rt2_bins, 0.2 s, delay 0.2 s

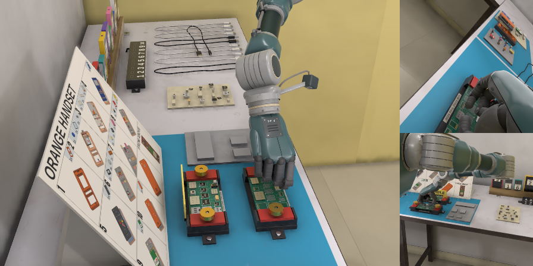R 427 36 35, 1 1 -100, -10 99 1, 3, tips 17 33 107, 18 60 108, 6 43 74, -10 40 63, -22 39 59. Base. Camera 631 740 616, -7 -84 -54, -100 9 -2

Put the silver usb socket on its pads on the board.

0 129 125 137 128 128 124 245 128 128 128 128 128 128 128 128 128 128 128 128 128 128 128 128 128 128
